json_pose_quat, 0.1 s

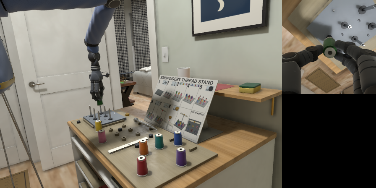R 612 172 148, 0 0 -100, -60 -80 0, 24, tips 0 -24 176, 15 22 178, -15 23 178. Camera 344 -1099 422, 40 89 -21, 90 -42 -8
{"arm": {"position": [0.612, 0.172, 0.148], "rotation": [0.002, 0.948, -0.318, -0.002], "gripper": 0.024, "thumb": [0.000, -0.024, 0.176], "index": [0.015, 0.022, 0.178], "middle": [-0.015, 0.023, 0.178]}}

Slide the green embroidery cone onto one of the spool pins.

{"arm": {"position": [0.612, 0.173, 0.143], "rotation": [0.002, 0.948, -0.318, -0.001], "gripper": 0.009, "thumb": [0.000, -0.013, 0.172], "index": [0.015, 0.012, 0.175], "middle": [-0.015, 0.013, 0.175]}}
